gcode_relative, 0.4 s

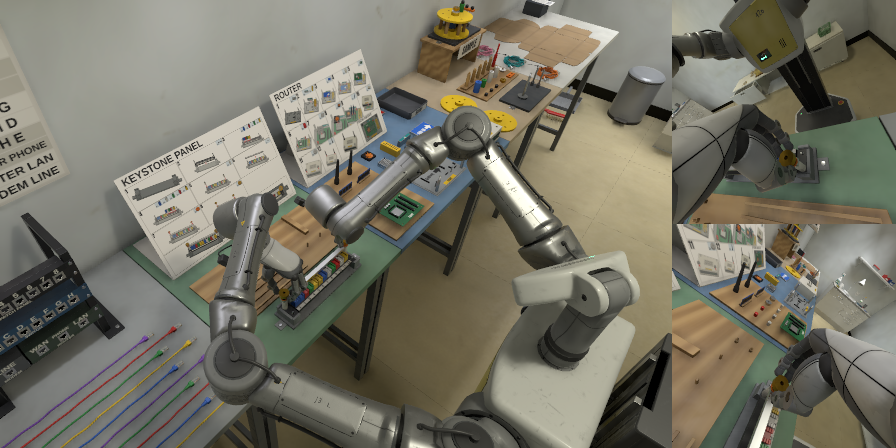R 609 -133 95, 0 0 -100, -2 -100 0, 22, tips 15 29 134, 26 67 136, 7 66 136, -11 46 61. L 609 105 94, 0 0 -100, 90 44 0, 21, tips 15 -32 134, 27 -69 135, 7 -68 135, -11 -46 60. Base. Camera 122 562 995, 43 -57 -71, -77 -64 5

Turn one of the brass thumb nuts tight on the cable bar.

T1 G91 G1 X0.3 Y0.6 Z0.2 A-0.1 B-0.2 C41.8 S31.2
T1 M100 (thumb) -0.5 -1.7 0.0
T1 M100 (index) 0.1 4.5 0.0
T1 M100 (middle) 0.0 7.1 -0.9
T1 M100 (ring) 0.0 -1.4 8.5
T2 G91 G1 X-0.4 Y0.6 Z0.7 A0.0 B-0.1 C42.1 S29.4
T2 M100 (thumb) -1.0 4.0 -0.1
T2 M100 (index) -0.5 -3.3 0.0
T2 M100 (middle) 0.0 -4.7 0.2
T2 M100 (ring) 0.0 2.2 9.1
